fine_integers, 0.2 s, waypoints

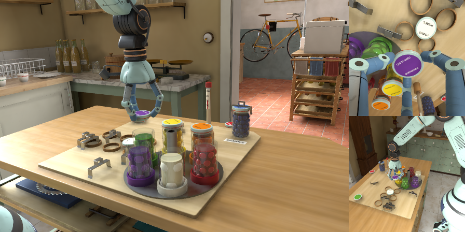R 480 -10 133, 2 0 -100, 100 1 2, 51, tips 0 -32 146, 30 18 146, -29 17 146. Base. Camera -143 -511 366, 81 51 -30, 52 -85 -4
47954,-1046,13261,22037,22172,152,5051,0,-3170,14635,2997,1750,14629,-2872,1696,14620,0,0,0

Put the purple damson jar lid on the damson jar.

42781,-4018,14860,22123,22240,31,3554,0,-2200,14318,1742,978,14253,-1736,1016,14257,8,0,1
